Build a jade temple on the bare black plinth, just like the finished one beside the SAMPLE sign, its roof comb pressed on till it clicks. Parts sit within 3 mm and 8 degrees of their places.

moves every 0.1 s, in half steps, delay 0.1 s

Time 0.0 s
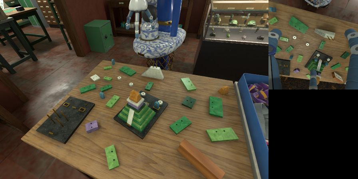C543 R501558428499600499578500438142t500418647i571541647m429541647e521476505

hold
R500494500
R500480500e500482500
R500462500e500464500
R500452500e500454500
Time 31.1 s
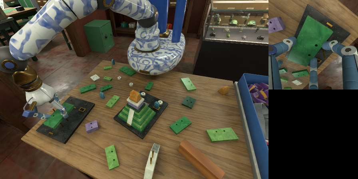C543 R410602330500600501407500536057t500451647i525516645m474516646e472510373

R500508500
R500508500
R500510500
R500510500e503508495
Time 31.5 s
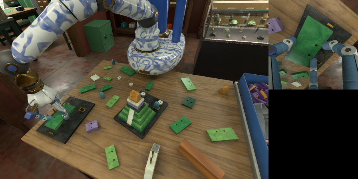C543 R410605330500600501407500536057t500451647i525516645m474516646e472512373

R500508500
R502508501
R500510500i490492496m511493495
R500510500
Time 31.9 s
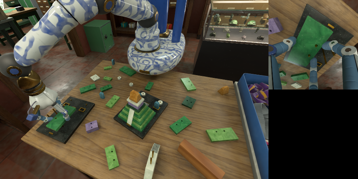C543 R410607330500600501407500536057t500451647i525516645m474516646e472513372

R500510500
R499510502i492490496m506491497
R499510502
R500508500i494489496m504490498
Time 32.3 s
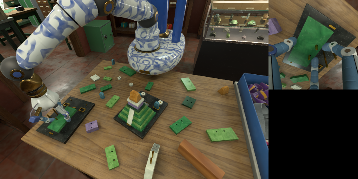C543 R410610330500600501407500536053t500452647i522517645m479517644e471515372

R500508500
R500510500
R499510502i495489496m504489497
R499510502
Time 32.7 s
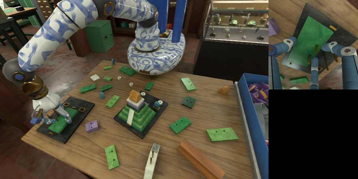C543 R410612330500600501407500536053t500452647i522517645m478517645e471516371

R500508500
R500510500
R500510500i496488497m503489497
R500508500
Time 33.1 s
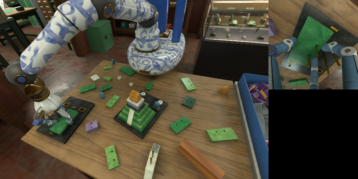C543 R410614330500600501407500536053t500451647i521517644m478517645e471517371

R500508500
R499510502
R499510502
R500510500i497488497m502489498
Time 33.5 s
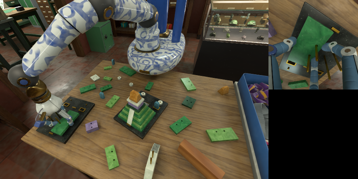C543 R410617330500600501407500536053t500451647i522517644m478517645e470518371

R500508500
R500508500
R500508500
R500510500
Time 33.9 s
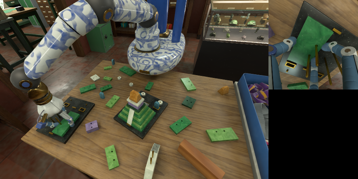C543 R410619330500600501407500536054t500451647i522517644m478516645e470520370

R500508500m501488498
hold
Ri498488498
hold
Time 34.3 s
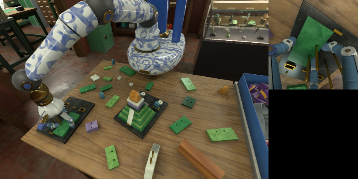C543 R410620330500600501407500536054t500451647i522517644m478516645e469521370

hold
R500498500
Ri499487497m500488498
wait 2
R500500500t500512499i499493499m500493499
Rt500502500i500499500m500499500
Rt500499500i501500500m499500500
Rt500499500i502501500m498501500
Rt500499500m497501500
Rt500498500i503501500m497501500
Rt500493500i512505501m488505501
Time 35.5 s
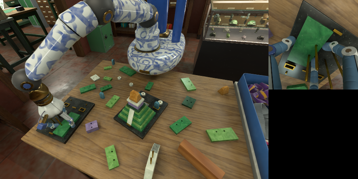C543 R410620330500600501407500536059t500448647i523518645m476518645e469521370

Rt500491500i523509501m481508501
Rt500495499i518507501
Rt500500499i513505501
R500494500t500504500i508503501
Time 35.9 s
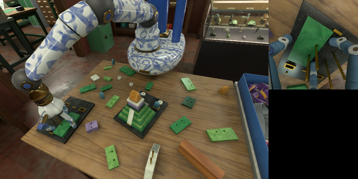C543 R410620330500600501407500536088t500441647i542525646m459525646e469521370

R500474500t500504500i506502500
R502448505500498500500t500501501i504502500m496501501
R504416515500494500500t500501500i501501500
R507404537500488500500t500501500i499500500
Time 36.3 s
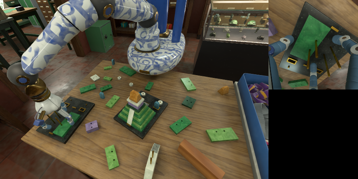C543 R410613331500600501406500535093t500444647i548527647m455526647e470517371

R512410568500476500500t500502500
R516430595501466498500
R522456615503460499500
R522480624503456499500
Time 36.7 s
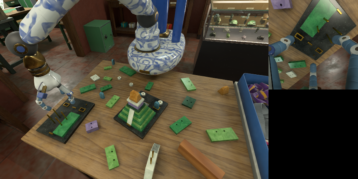C543 R413596346499600500402499517093t500446647i547527647m453527647e475498379

R524498629501454498500
R525510628502454496500
R525520628503454499500
R523526627503454499500
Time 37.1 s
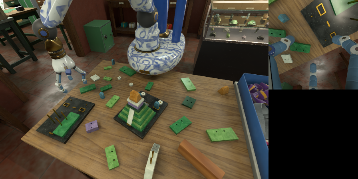C543 R418596372499600500401499484093t500446647i547527647m453527647e477483394

R523532627501454498500
R522536624501456498500
R523540622501458498500
R523542618501458498500
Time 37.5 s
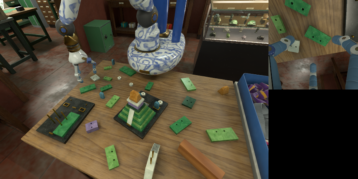C543 R422603398499600500412499453093t500446647i547527647m453527647e474478407

R522542606500462500500
R517540588500468500500
R512534563502476501500
R508524539503486499500
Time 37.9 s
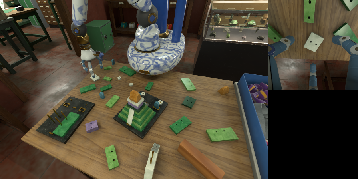C543 R426612419500600500427499432093t500446647i547527647m453527647e466478419

R505510518501494498500
hold
hold
hold
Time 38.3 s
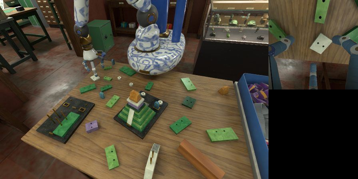C543 R427614423500600500430500429093t500446647i547527647m453527647e463479423

B499501500
B497506500
B493513500
B489520500
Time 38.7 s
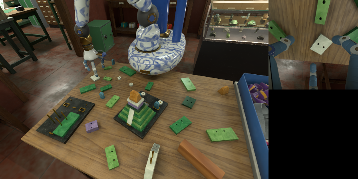C543 R429615423500600500430500429093t500446647i547527647m453527647e464479423

B485527501
B481533501
B479537501
B478540500
